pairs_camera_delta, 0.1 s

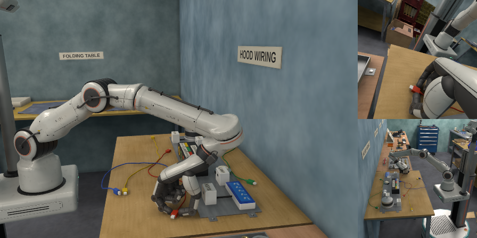R -10 283 886, -3 99 11, -95 -7 30, 6, tips 24 46 154, 25 85 157, 9 61 105, -14 57 94, -30 55 85. Base. Camera 483, -2 -97 -24

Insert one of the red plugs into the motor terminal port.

position x=+0 y=+0 z=+0 grip=-5 thumb thumb_x=+0 thumb_y=+2 thumb_z=+0 index index_x=+0 index_y=-5 index_z=+0 middle middle_x=+0 middle_y=+0 middle_z=+0 ring ring_x=+0 ring_y=+0 ring_z=+0 little little_x=+1 little_y=+0 little_z=-1
